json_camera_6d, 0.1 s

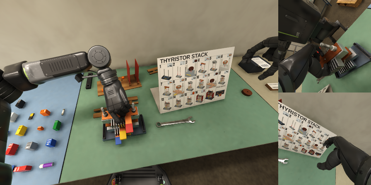R 402 -87 382, 0 61 79, 0 -79 61, 70, tips 15 4 124, 24 89 125, 7 89 125, -10 40 66, -22 39 59. L -64 84 441, 33 59 74, -14 -74 65, 17, tips 17 -25 106, 17 -71 108, 7 -45 63, -10 -43 56, -22 -42 51. Base. Head 0 48. Camera 562, 0 -62 -79
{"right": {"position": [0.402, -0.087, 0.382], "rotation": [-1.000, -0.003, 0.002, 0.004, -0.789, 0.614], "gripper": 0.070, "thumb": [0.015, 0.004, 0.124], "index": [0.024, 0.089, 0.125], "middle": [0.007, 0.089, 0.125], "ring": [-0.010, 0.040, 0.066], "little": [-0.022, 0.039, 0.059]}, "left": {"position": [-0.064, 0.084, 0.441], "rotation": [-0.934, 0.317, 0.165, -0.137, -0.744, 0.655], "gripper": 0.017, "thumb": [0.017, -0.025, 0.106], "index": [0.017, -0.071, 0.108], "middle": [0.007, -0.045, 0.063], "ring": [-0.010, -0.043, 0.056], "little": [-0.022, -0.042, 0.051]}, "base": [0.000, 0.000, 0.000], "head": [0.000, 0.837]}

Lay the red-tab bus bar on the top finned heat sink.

{"right": {"position": [0.402, -0.087, 0.382], "rotation": [-1.000, -0.003, 0.003, 0.004, -0.789, 0.614], "gripper": 0.069, "thumb": [0.015, 0.004, 0.124], "index": [0.024, 0.089, 0.125], "middle": [0.007, 0.089, 0.125], "ring": [-0.010, 0.040, 0.066], "little": [-0.021, 0.039, 0.059]}, "left": {"position": [-0.064, 0.084, 0.442], "rotation": [-0.934, 0.318, 0.164, -0.137, -0.742, 0.656], "gripper": 0.019, "thumb": [0.017, -0.025, 0.106], "index": [0.017, -0.072, 0.108], "middle": [0.007, -0.045, 0.063], "ring": [-0.010, -0.043, 0.055], "little": [-0.022, -0.041, 0.051]}, "base": [0.000, 0.000, 0.000], "head": [0.002, 0.837]}
